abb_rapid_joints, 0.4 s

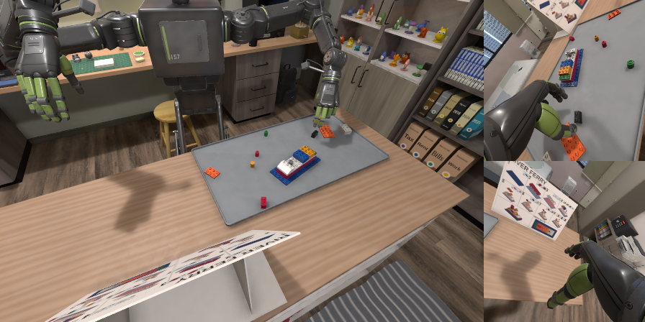R joints 89 57 -56 111 -108 98 -133, 485 -261 1115, 0 0 -100, 100 0 0, 96, tips 15 -12 123, 21 106 124, 4 106 125, -13 107 122, -28 104 102. L joints 63 109 -83 111 113 -35 -35, 336 479 890, 1 0 -100, -92 40 -1, 58, tips 15 -10 124, 23 -83 126, 6 -83 125, -10 -40 66, -21 -40 59. Torso joints 391. Base. Camera 1009 51 1390, -69 13 -71, 17 99 1
T_ROB_R: MoveAbsJ [89.0,56.6,-56.0,110.5,-108.3,97.7,-133.4], vmax, fine, tool0;
T_ROB_R: g_MoveTo 96.0;
T_ROB_R: Set_thumb [15.0,-12.0,123.1];
T_ROB_R: Set_index [21.1,105.6,124.2];
T_ROB_R: Set_middle [4.0,106.3,125.3];
T_ROB_R: Set_ring [-12.5,106.7,121.6];
T_ROB_R: Set_little [-28.1,104.4,102.2];
T_ROB_L: MoveAbsJ [62.8,108.6,-83.2,110.9,112.9,-35.1,-35.1], vmax, fine, tool0;
T_ROB_L: g_MoveTo 57.8;
T_ROB_L: Set_thumb [15.3,-10.4,124.0];
T_ROB_L: Set_index [23.3,-83.2,125.5];
T_ROB_L: Set_middle [6.1,-83.3,124.9];
T_ROB_L: Set_ring [-10.0,-40.2,65.8];
T_ROB_L: Set_little [-21.3,-39.5,58.9];
Set_torso [390.5];
Set_base [0.0,0.0,0.0];

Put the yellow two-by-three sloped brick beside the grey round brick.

T_ROB_R: MoveAbsJ [89.0,56.5,-56.0,110.5,-108.3,97.7,-133.4], vmax, fine, tool0;
T_ROB_L: MoveAbsJ [74.9,111.2,-94.9,95.3,133.5,-60.2,-82.7], vmax, fine, tool0;
T_ROB_L: g_MoveTo 58.1;
T_ROB_L: Set_thumb [15.4,-9.8,124.0];
T_ROB_L: Set_index [23.4,-83.0,125.5];
T_ROB_L: Set_middle [6.1,-84.1,124.9];
T_ROB_L: Set_ring [-10.0,-40.5,65.6];
T_ROB_L: Set_little [-21.0,-39.5,59.0];
Set_base [-0.1,0.0,0.0];
